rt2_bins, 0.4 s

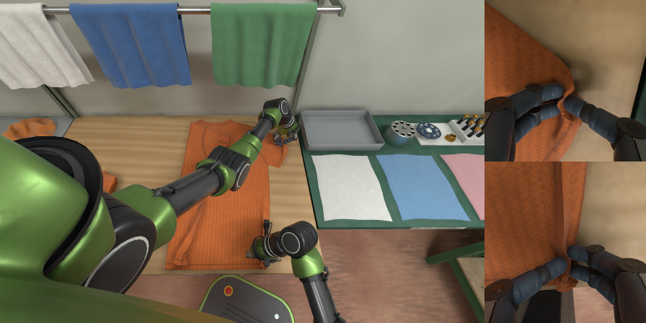R 264 29 815, 0 0 -100, 41 -91 0, 0, tips 0 -7 138, 12 10 142, -12 10 142. L 764 120 815, 10 8 -99, 40 -91 -3, 1, tips 0 7 139, 12 -11 142, -12 -12 142. Base. Head 24 55. Camera 100 30 1582, 52 23 -82, 41 -91 0

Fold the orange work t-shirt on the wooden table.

0 127 131 125 128 128 128 250 128 123 133 128 130 130 128 130 130 127 131 127 128 128 128 250 128 132 132 128 126 130 128 127 130 128 128 128 128 128
